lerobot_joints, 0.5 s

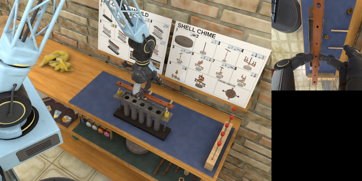R joints 3 28 3 125 -9 24 -16, 608 -21 223, 4 -4 -100, 92 39 2, 14, tips 0 -22 159, 30 94 176, 0 16 161, -30 106 172. Torso joints 594. Camera 79 -702 1078, 42 58 -70, 82 -57 1
{"j1.pos": 3.3, "j2.pos": 28.2, "j3.pos": 2.6, "j4.pos": 124.7, "j5.pos": -8.7, "j6.pos": 24.3, "j7.pos": -15.8, "grip.pos": 9, "thumb_x.pos": 0.0, "thumb_y.pos": -21.8, "thumb_z.pos": 158.6, "index_x.pos": 30.3, "index_y.pos": 94.4, "index_z.pos": 176.2, "middle_x.pos": 0.0, "middle_y.pos": 15.5, "middle_z.pos": 160.6, "ring_x.pos": -30.3, "ring_y.pos": 106.1, "ring_z.pos": 171.6, "t1.pos": 594.5}

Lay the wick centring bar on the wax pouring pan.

{"j1.pos": 3.0, "j2.pos": 28.8, "j3.pos": 2.7, "j4.pos": 124.9, "j5.pos": -8.6, "j6.pos": 23.7, "j7.pos": -15.6, "grip.pos": 0, "thumb_x.pos": 0.0, "thumb_y.pos": -14.4, "thumb_z.pos": 154.9, "index_x.pos": 30.3, "index_y.pos": 94.5, "index_z.pos": 176.1, "middle_x.pos": 0.0, "middle_y.pos": 3.1, "middle_z.pos": 154.0, "ring_x.pos": -30.3, "ring_y.pos": 108.8, "ring_z.pos": 169.7, "t1.pos": 594.5}
